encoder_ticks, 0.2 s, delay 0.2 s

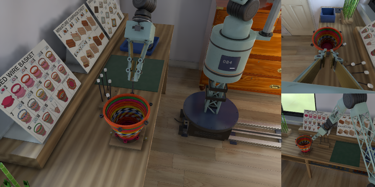R joints 48 35 110 79 27 -111, 725 -537 260, 63 -2 -77, -11 -99 -6, 13. Torso joints 162. Base. Camera 1506 -341 859, -74 -15 -66, -20 98 0
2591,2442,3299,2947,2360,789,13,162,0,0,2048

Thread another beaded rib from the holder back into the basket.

2583,2470,3299,3011,2351,727,0,162,0,0,2048
